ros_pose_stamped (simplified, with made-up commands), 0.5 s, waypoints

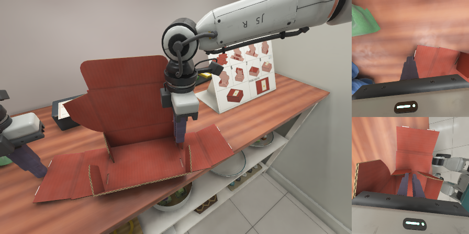R 430 -114 75, 3 -1 -100, -100 7 -3, 14. L 451 275 26, 0 1 -100, 31 -95 -1, 0. Base. Camera 150 -23 393, 74 -21 -64, -28 -96 0
right_pose: {position: {x: 0.4299, y: -0.1136, z: 0.0752}, orientation: {x: -0.681, y: 0.732, z: -0.015, w: 0.010}}
right_gripper: {position: 0.0140}
left_pose: {position: {x: 0.4514, y: 0.2750, z: 0.0264}, orientation: {x: -0.988, y: -0.157, z: -0.003, w: 0.006}}
left_gripper: {position: 0.0000}
base: {forward: 0.0000, left: 0.0000, turn_left: 0.000}

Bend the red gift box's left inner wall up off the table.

right_pose: {position: {x: 0.4279, y: -0.1132, z: 0.0633}, orientation: {x: -0.683, y: 0.731, z: -0.002, w: 0.000}}
right_gripper: {position: 0.0135}
left_pose: {position: {x: 0.4505, y: 0.2502, z: 0.0644}, orientation: {x: -0.988, y: -0.152, z: -0.001, w: -0.001}}
